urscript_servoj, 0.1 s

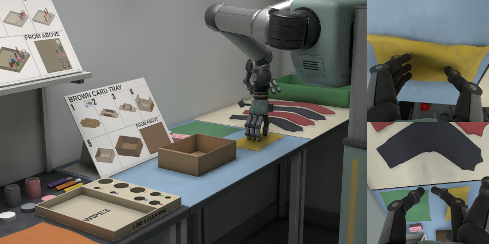R joints 108 32 -122 90 -68 14 -43, 582 -226 154, 0 0 -100, -99 -17 0, 13, tips 0 -16 145, 23 102 129, 0 15 147, -23 102 129. L joints 97 -5 -124 98 -56 2 -67, 406 -48 28, -1 3 -100, 19 -98 -3, 69, tips 0 45 145, 23 -43 147, 0 -43 146, -23 -42 146. Torso joints 764. Base. Camera -1010 1658 646, 71 -65 -25, -68 -74 -1
servoj([1.8847, 0.5640, -2.1225, 1.5757, -1.1888, 0.2529, -0.7479]) # right
rq_move(229) # right
set_thumb([0.000, -0.016, 0.145]) # right
set_index([0.023, 0.102, 0.129]) # right
set_middle([0.000, 0.015, 0.147]) # right
set_ring([-0.023, 0.102, 0.129]) # right
servoj([1.6881, -0.0952, -2.1651, 1.7174, -0.9821, 0.0393, -1.1650]) # left
rq_move(115) # left
set_thumb([0.000, 0.045, 0.145]) # left
set_index([0.023, -0.043, 0.147]) # left
set_middle([0.000, -0.043, 0.146]) # left
set_ring([-0.023, -0.042, 0.146]) # left
set_torso([0.764])
set_base([0.000, 0.000, 0.0000])

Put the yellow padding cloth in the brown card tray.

rq_move(228) # right
set_thumb([0.000, -0.017, 0.145]) # right
set_index([0.023, 0.103, 0.128]) # right
servoj([1.6734, -0.1006, -2.1754, 1.7018, -0.9758, 0.0337, -1.1729]) # left
rq_move(112) # left
set_ring([-0.023, -0.043, 0.146]) # left
set_base([0.000, 0.000, -0.0003])
